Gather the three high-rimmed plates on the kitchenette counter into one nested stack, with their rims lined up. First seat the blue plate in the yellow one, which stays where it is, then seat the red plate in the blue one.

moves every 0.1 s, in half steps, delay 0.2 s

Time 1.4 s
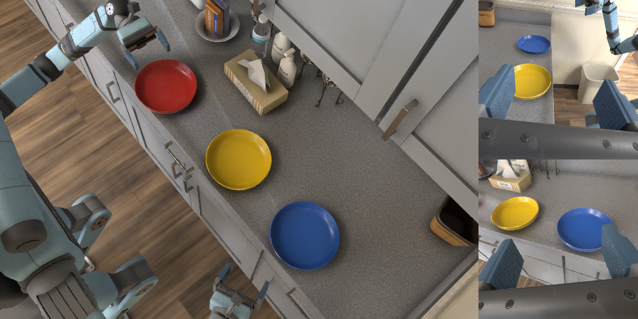C566 R518797301546525585589490455094e455866220 L450779450557512419418506443094e351842482

hold
R506504501499502502500
R514510503499506506493
R529520505499512511500
R546532507498518517487
R559540509497522521500
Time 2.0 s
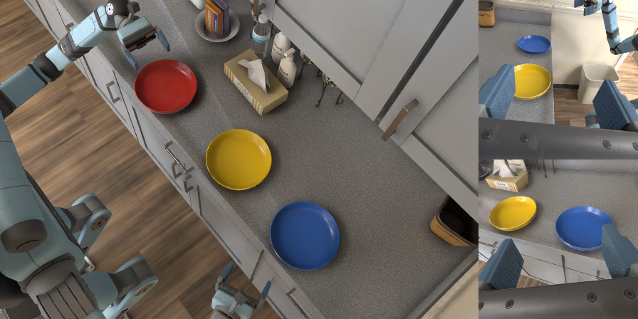C566 R521798301548527583587492452094e455866220 L450779449557512419418506443094e351842482

R562544511496524523494
R562544511496524523500
R561542509496524523495
R561544509496526525500
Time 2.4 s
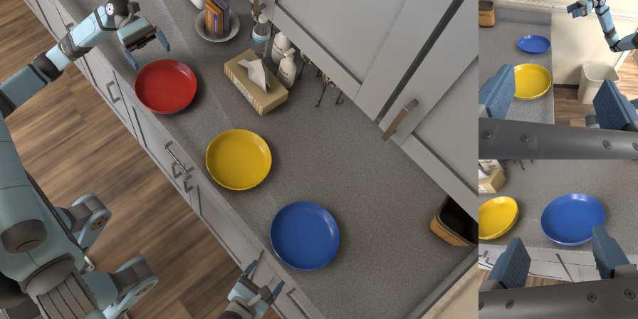C566 R535809304557539572577506436075e460861218 L450779449557512419418506443094e351842482

R563544509496526525494
R563542509495524522500
R560544510495524522494
R560544510496524523500
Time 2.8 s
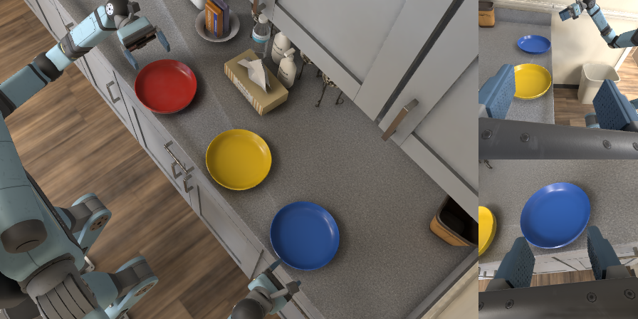C566 R548817306561550561563516424064e466856219 L450779449557512419418506443094e351842482

R560544510496524523493
R560548512496524523500
R559552514497524521494
R553556515497520519500
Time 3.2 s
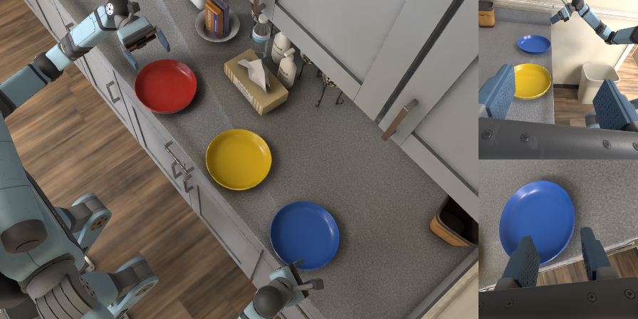C566 R563829309560565546542523412051e477850223 L450779449557512419418506443094e351842482

R546562520497514514497
R533554518500508509500
R519540515500504504500
R507522508
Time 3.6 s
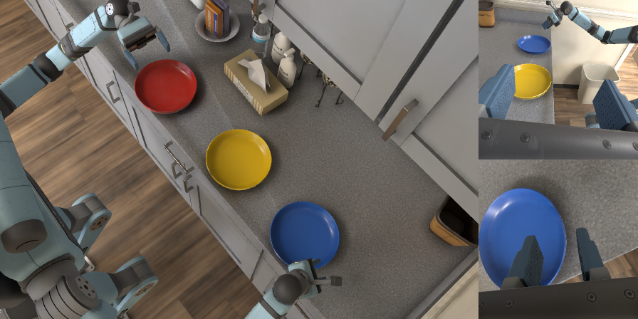C566 R573842312557572538529526408042e482851231 L450779450557512419418506443094e351842482

hold
R500502500
R500500500
R500500500500500500497
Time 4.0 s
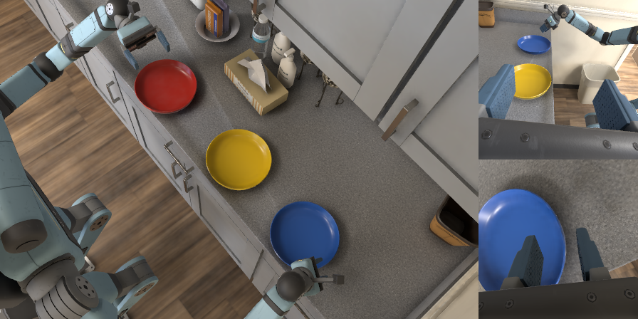C566 R574845314557573538528526408042e482852232 L450779450557512419418506443094e351842482

R501504503
R504514505
R509526509500500500495e497516514
R511536513500500500489
R511536513
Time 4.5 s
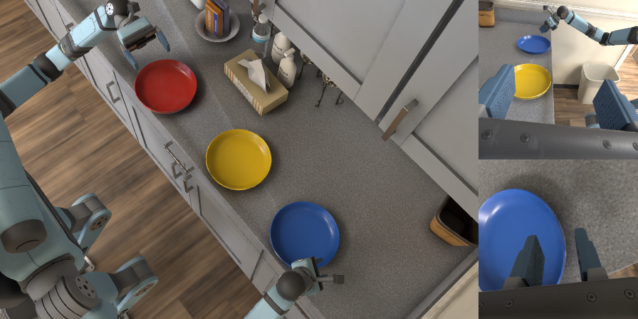C566 R575848315557573538528526408034e482854234 L450779449557512419418506443094e351842482

R510532510500500500496
R507524508
R505518507
R504514505
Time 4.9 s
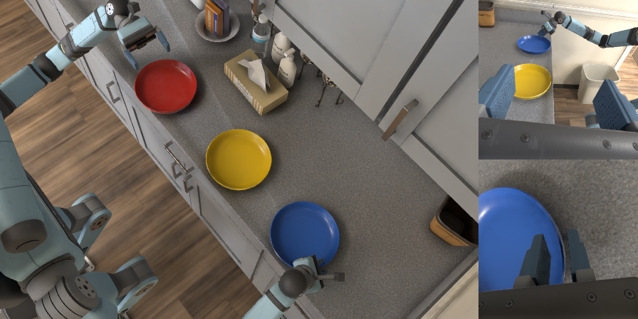C566 R577855317557573538528526408024e482856236 L450779449557512419418506443094e351842482

R501506503
hold
R500500500500500500476
R500500500
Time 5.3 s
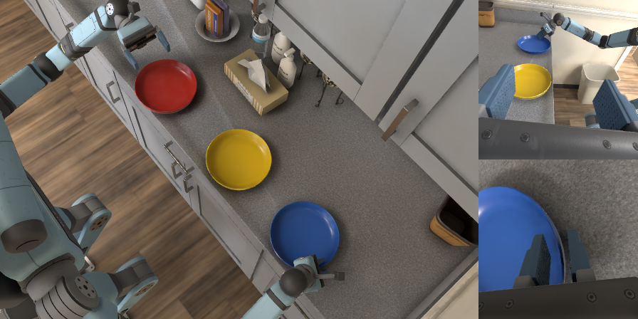C566 R578856318557573538528526408024e482857237 L450779449557512419418506443094e351842482

hold
hold
hold
hold
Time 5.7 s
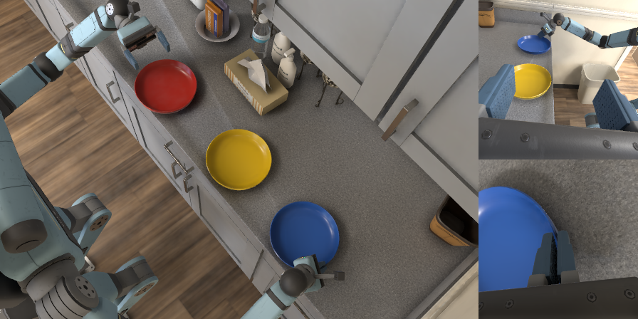C566 R578856318557573538528526408003e482857237 L450779449557512419418506443094e351842482

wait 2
R500484500
R500466500
R496440507
R488424518503498499500
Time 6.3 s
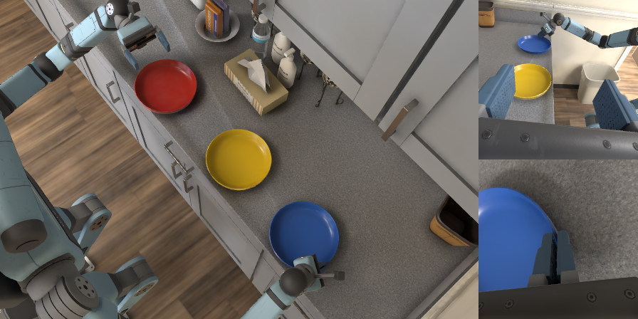C566 R578854318557573537528525407003e483855237 L450779449557512419418506443094e351842482

R473432542503492499500
R459454567502488501500
R450478582502488501500e514512544
R447492589502486501500e510520549
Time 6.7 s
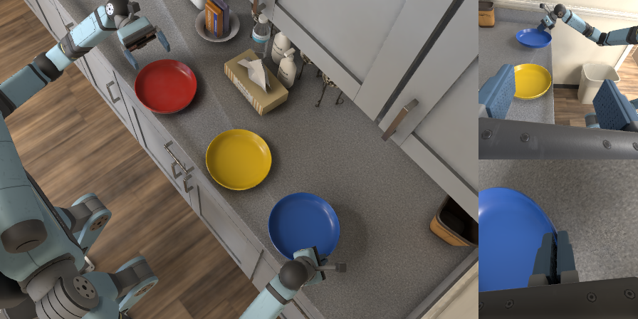C566 R573840325556573540532525409003e488852241 L450779449557512419418506443094e351842482

R444498590502484501500e509520550
R445498588502486501500
R444500590502486501500
R444500590502484501500
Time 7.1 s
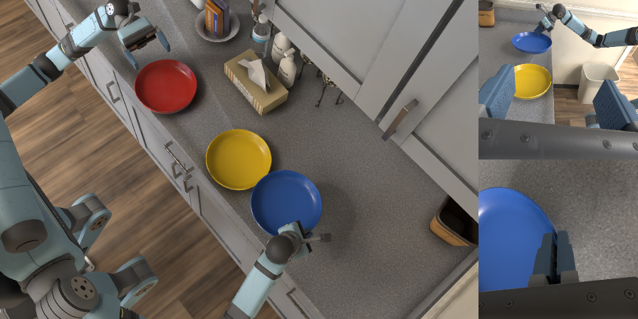C566 R561839344551573545541525413003e490856253 L450779449557512419418506443094e351842482

R444498590502484501500
R445498588502486501500
R445498588500486500500e503514565
R446500587500486500500e499514568
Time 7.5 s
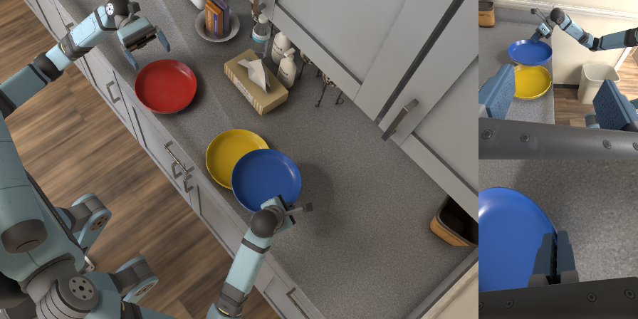C566 R549839364546573551551525418003e492858265 L450779449557512419418506443094e351842482

R449506581502486501500
R455512569502488501500
R471518545502492501500
R486524522502496501500
